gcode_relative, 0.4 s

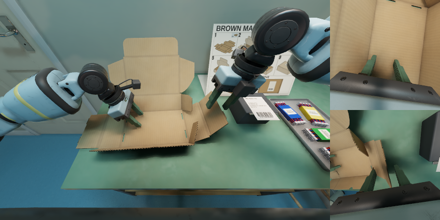R 478 -174 117, -1 17 -98, 7 -98 -17, 50. L 495 107 18, 0 -43 -90, -100 0 0, 48. Base. Head 0 50. Camera 225 0 389, 65 0 -76, 0 -100 0

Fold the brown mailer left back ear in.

T1 G91 G1 X0.7 Y-12.9 Z36.0
